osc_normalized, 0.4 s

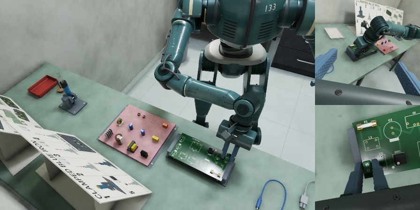R 544 -35 838, 30 -12 -94, -35 -94 1, 18. L 424 218 1039, 37 -90 -24, -91 -40 10, 110. Base. Camera 970 -136 1562, -64 -19 -74, -20 98 -8

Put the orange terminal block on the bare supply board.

[-0.044, -0.082, 0.149, 0.000, 0.000, 0.000, 0.67, 0.000, 0.000, 0.000, 0.000, 0.000, 0.000, -1.00, 0.000, 0.000, 0.000]
